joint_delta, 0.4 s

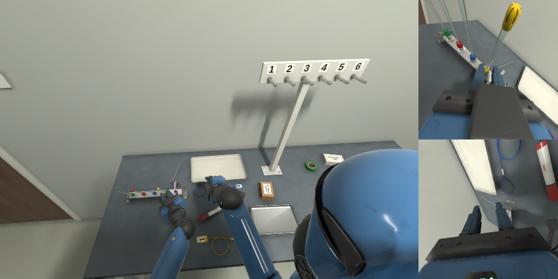R joints 5 -16 126 0 -63 -71, 491 -251 157, 74 -6 -67, -61 38 -70, 34. L joints -46 12 71 -70 -49 98, 577 -78 84, 94 4 -35, 14 -96 25, 19. Torso joints 725. Base. Head -29 44. Camera 101 -39 855, 63 -34 -70, -48 -88 0

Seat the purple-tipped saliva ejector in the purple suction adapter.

R490525476486485477500 L491487522506488492500 B500500500 E501500
